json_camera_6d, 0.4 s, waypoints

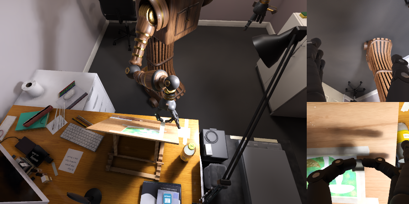R 58 113 888, -16 90 40, 97 21 -8, 9, tips 0 -12 130, 23 83 142, 0 15 131, -23 90 139. L 687 -544 1091, 3 52 85, -78 55 -31, 126, tips 0 76 145, 23 -74 147, 0 -74 147, -23 -74 147. Camera 1752, -3 -52 -85
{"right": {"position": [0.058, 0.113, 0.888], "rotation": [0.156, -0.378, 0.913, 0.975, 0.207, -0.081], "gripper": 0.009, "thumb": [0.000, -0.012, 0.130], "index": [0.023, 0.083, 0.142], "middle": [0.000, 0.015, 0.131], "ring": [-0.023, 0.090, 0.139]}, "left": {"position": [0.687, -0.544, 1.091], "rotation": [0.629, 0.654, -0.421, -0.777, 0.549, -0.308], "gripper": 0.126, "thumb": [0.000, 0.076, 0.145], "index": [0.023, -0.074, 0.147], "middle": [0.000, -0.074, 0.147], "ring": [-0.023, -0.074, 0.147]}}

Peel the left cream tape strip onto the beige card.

{"right": {"position": [0.061, 0.077, 0.869], "rotation": [0.160, -0.396, 0.904, 0.981, 0.162, -0.103], "gripper": 0.000, "thumb": [0.000, -0.005, 0.126], "index": [0.023, 0.078, 0.145], "middle": [0.000, 0.008, 0.127], "ring": [-0.023, 0.082, 0.144]}, "left": {"position": [0.687, -0.544, 1.091], "rotation": [0.629, 0.653, -0.421, -0.777, 0.549, -0.309], "gripper": 0.126, "thumb": [0.000, 0.076, 0.145], "index": [0.023, -0.074, 0.147], "middle": [0.000, -0.074, 0.147], "ring": [-0.023, -0.074, 0.147]}}
